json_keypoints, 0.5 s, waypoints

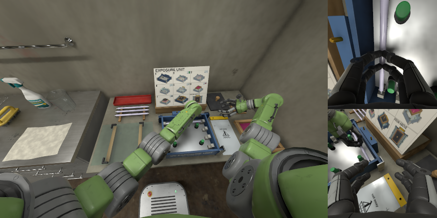R 563 -456 172, 39 66 -64, 86 -50 0, 62, tips 18 -39 146, 18 39 147, -18 39 147, -18 -39 147. L 546 -201 57, 27 0 -96, -96 -1 -27, 0, tips 19 4 145, 18 -7 146, -18 -7 147, -18 8 147. Base. Camera 106 -9 772, 63 -5 -78, -8 -100 0
{"right": {"points": [516.3, -535.2, 248.6, 527.2, -435.2, 171.4, 597.9, -476.2, 171.6], "thumb": [18.4, -38.8, 146.2], "index": [18.4, 39.0, 146.5], "middle": [-18.4, 38.6, 146.8], "ring": [-18.4, -38.6, 146.7]}, "left": {"points": [513.0, -200.7, 172.4, 535.9, -200.7, 54.1, 555.2, -200.6, 59.6], "thumb": [18.6, 4.3, 145.4], "index": [18.4, -6.8, 146.0], "middle": [-18.4, -7.2, 146.7], "ring": [-18.4, 7.7, 146.6]}, "base": [0.0, 0.0, 0.000]}

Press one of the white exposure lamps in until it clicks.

{"right": {"points": [516.4, -535.2, 248.6, 527.1, -435.1, 171.5, 598.1, -476.3, 171.5], "thumb": [18.4, -38.5, 146.2], "index": [18.4, 38.7, 146.5], "middle": [-18.4, 38.9, 146.8], "ring": [-18.4, -38.8, 146.7]}, "left": {"points": [512.2, -198.8, 158.6, 534.1, -198.5, 40.2, 553.4, -198.5, 45.5], "thumb": [18.8, -0.5, 143.6], "index": [18.4, 2.2, 143.0], "middle": [-18.4, 2.8, 142.6], "ring": [-18.4, -3.3, 142.6]}, "base": [0.1, -0.1, 0.000]}
